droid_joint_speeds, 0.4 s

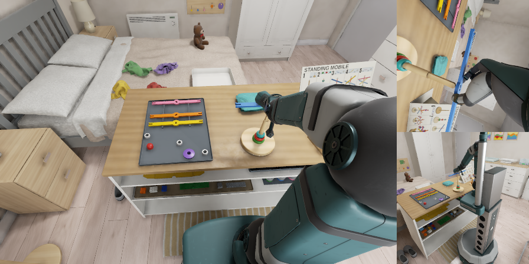R joints 18 -3 136 -15 -70, 527 -182 1051, 40 -73 -55, 86 51 -4, 22, tips 15 21 124, 15 72 126, 6 44 68. Torso joints 573. Base. Head -5 50. Camera 17 166 1520, 64 -6 -77, -10 -100 0

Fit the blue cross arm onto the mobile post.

[0.00, 0.06, 0.03, -0.09, 0.00, 0.93, 0.000, 0.000, 0.000, 0.000, 0.000, 0.000, 0.000, 0.000, 0.000, 0.000, 0.000, 0.000, 0.000, 0.00, 0.00]
